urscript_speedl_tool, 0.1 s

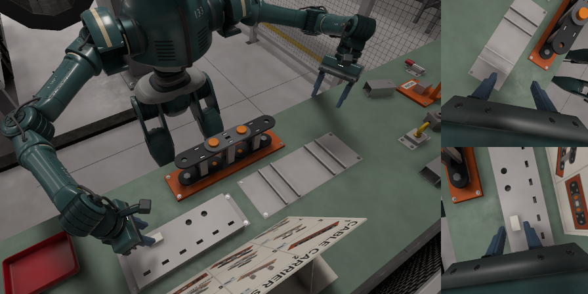R -189 657 270, 32 92 21, 51 2 -86, 38. L 328 559 663, -24 92 -30, -78 0 63, 72. Base. Camera 746, 0 77 64, 100 1 0

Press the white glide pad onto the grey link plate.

speedl(in_tool([-0.017, 0.004, 0.027, 0.00, 0.00, 0.00]), a=5) # right
rq_move(167) # right
speedl(in_tool([0.000, 0.000, 0.000, 0.00, 0.00, 0.00]), a=5) # left
rq_move(89) # left
set_base([0.000, 0.000, 0.00])
